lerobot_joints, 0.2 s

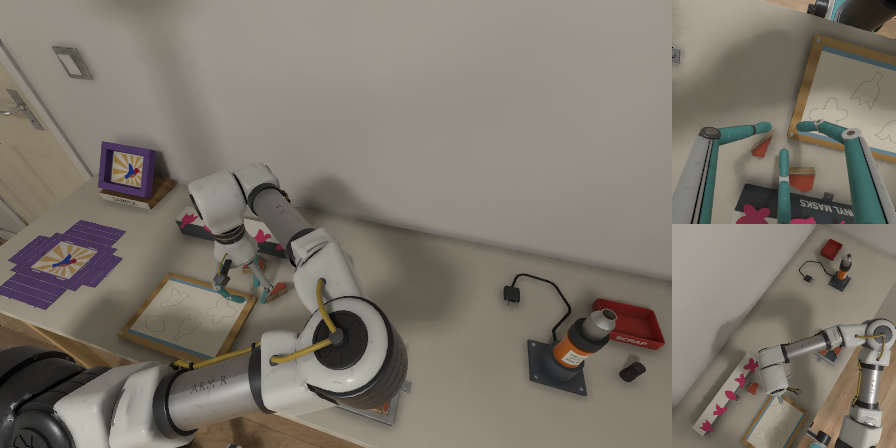R joints -22 114 49 123 -70 87 157, 439 -251 60, 0 0 -100, 32 95 0, 44, tips 0 -29 199, 24 14 200, -25 15 200. Torso joints 153. Base. Camera 78 -578 721, 67 22 -71, 27 -96 -4
{"j1.pos": -22.3, "j2.pos": 113.6, "j3.pos": 48.8, "j4.pos": 123.0, "j5.pos": -70.4, "j6.pos": 86.5, "j7.pos": 157.3, "grip.pos": 25, "thumb_x.pos": 0.0, "thumb_y.pos": -28.5, "thumb_z.pos": 199.3, "index_x.pos": 24.3, "index_y.pos": 14.2, "index_z.pos": 199.8, "middle_x.pos": -25.0, "middle_y.pos": 14.5, "middle_z.pos": 199.9, "t1.pos": 153.2, "forward.pos": 0.0, "left.pos": 0.0, "turn_left.pos": 0.0}

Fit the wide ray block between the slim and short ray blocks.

{"j1.pos": -22.3, "j2.pos": 113.7, "j3.pos": 48.8, "j4.pos": 123.0, "j5.pos": -70.4, "j6.pos": 86.4, "j7.pos": 157.4, "grip.pos": 25, "thumb_x.pos": 0.0, "thumb_y.pos": -28.1, "thumb_z.pos": 199.3, "index_x.pos": 23.9, "index_y.pos": 13.8, "index_z.pos": 199.8, "middle_x.pos": -24.5, "middle_y.pos": 14.0, "middle_z.pos": 199.8, "t1.pos": 153.2, "forward.pos": -0.1, "left.pos": -1.8, "turn_left.pos": 0.0}
